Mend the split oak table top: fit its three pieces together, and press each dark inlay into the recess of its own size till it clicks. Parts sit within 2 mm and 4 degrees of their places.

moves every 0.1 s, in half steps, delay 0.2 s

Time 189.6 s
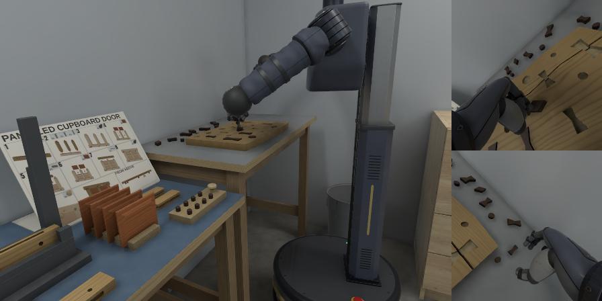C516 R528543650500600500404500530050t515514624i523580625m506579625r490540566l479539560e628482663 L512563566500600500583500445000t521456580i518455623m506456575r490460566l477462560e509526475

L487504494
L489504495
L491504494i499494502
hold
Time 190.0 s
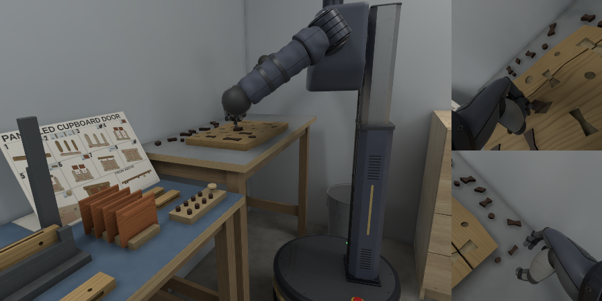C516 R527543650500600500404500530050t515514624i523580625m506579625r490540566l479539560e628482663 L509563565500600500584500445000t521456580i518455624m506456575r490460566l477462560e508526473

Li499494502
Li499494502
Li498493502
hold
L499500498
L499496498500502500500
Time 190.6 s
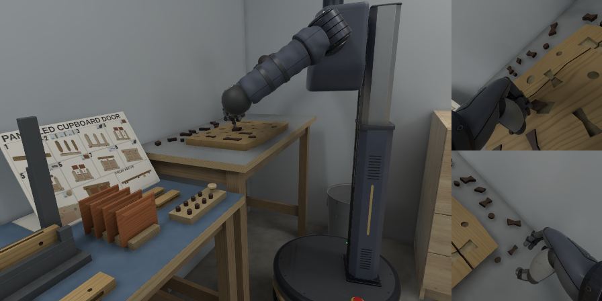C516 R528543650500600500404500530050t515514624i523580625m506579625r490540566l479539560e628482663 L508563565500600501583500445000t521456580i517453624m506456575r490460566l477462560e508526472

L500486500500508500500
L504476502501514502500i499498501
L508478504502524503500i501504499
L511486505502532503500i501505498
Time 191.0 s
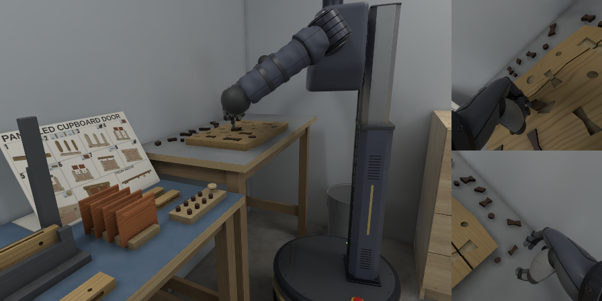C516 R527543650500600500404500530050t515514624i523580625m506579625r490540566l479539560e628482663 L508562564500600500582500443000t521456580i516447626m506456575r490460566l477462560e508525472

L511494505502534503500i501504499e489480479
L509496506504534502500
L508498504503528501500i500501500
L507498503501518502500
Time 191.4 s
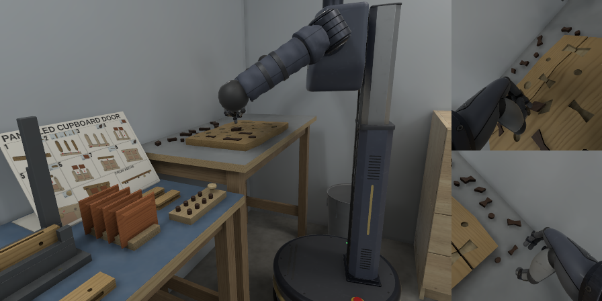C516 R527543650500600500404500530050t515514624i523580625m506579625r490540566l479539560e628482663 L510558566497600502568503427000t521456580i517451625m506456575r490460566l477462560e506521469

L503498501501508502500
hold
hold
L500500500i500499500
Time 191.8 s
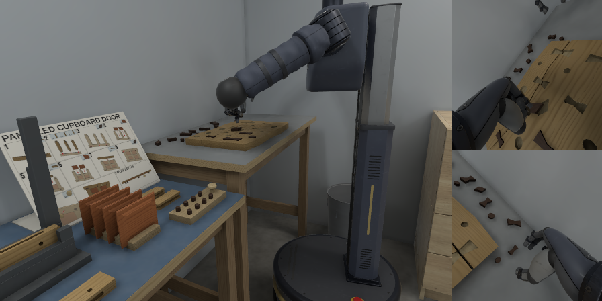C516 R527543650500600500404500530050t515514624i523580625m506579625r490540566l479539560e628482663 L511558567497600504556505417000t521456580i517452625m506456575r490460566l477462560e505519466

Lt500500508i499491502m500500504
Lt498509529i499473505m499495522
Lt496533542i501456503m499476541l501500500
Lt495551533i506454499m500446543
Lt496545514i506467496m501446526l501499500
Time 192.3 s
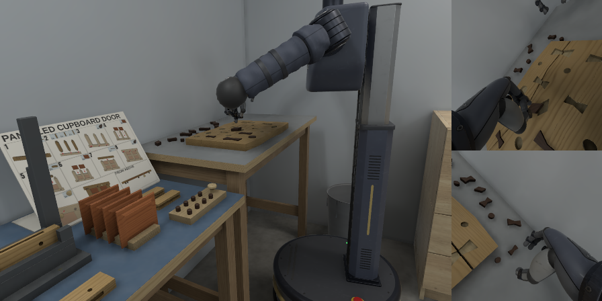C516 R527543650500600500404500530050t515514624i523580625m506579625r490540566l479539560e628482663 L511558567497600504556505417000t520459600i516437628m506455590r490460566l477462560e505519466

Lt498526500i505481496m501466507
Lt499510498m501485500
Lt500504499
Lt500495501i500505501m500505500
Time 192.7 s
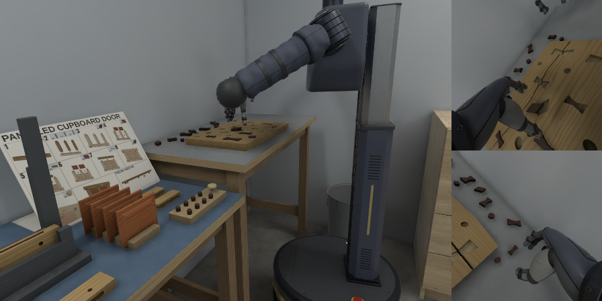C516 R527543650500600500404500530050t515514624i523580625m506579625r490540566l479539560e628482663 L511558567497600504556505417096t515510624i523396625m506399626r490460566l478461560e505519466

L500498500500502500500t500487501i500514501m500511499
Li500514501m500511500
L500498500500502500500t500488500i500510500m500512500
L499500498t500488500i500510500m500512500
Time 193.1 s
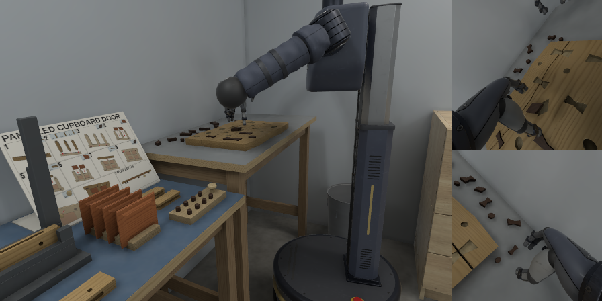C516 R527543650500600500404500530050t515514624i523580625m506579625r490540566l479539560e628482663 L511558567497600504556505417083t515502625i523405626m506404625r490460566l478461560e505519466

L497500499500504500500t500487500i500510500m500512500
Lt500489500i500510500m500511500
L500500500500504500500t500498500i500500499m500502500
L500500500t500494499i500502499m500503499r500500498l500500498
